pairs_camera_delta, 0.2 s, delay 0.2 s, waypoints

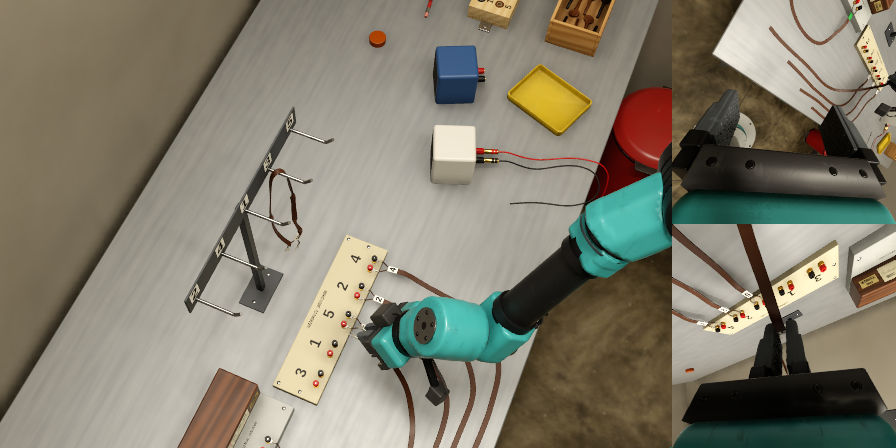R 57 176 1386, -50 17 85, -64 58 -50, 9. L 158 512 1138, -44 5 89, -2 -100 5, 94. Camera 1439, -3 -46 -89

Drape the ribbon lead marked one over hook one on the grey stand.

R: position x=+2 y=-55 z=-77 rotation rx=-10.6 ry=+2.1 rz=+18.1 grip=-8 | L: position x=+0 y=+0 z=+0
